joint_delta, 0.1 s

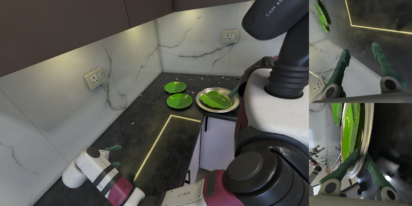R joints -55 64 61 -9 70 -48, 127 -547 50, 70 43 -58, -49 -30 -82, 2. L joints 41 22 82 68 -98 36, 557 154 116, 13 -71 -69, -11 68 -72, 60. Torso joints 793. Camera 163 363 642, 45 -68 -58, -88 -45 -15

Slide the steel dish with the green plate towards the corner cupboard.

R544487417509527530498 L499501500501501499500
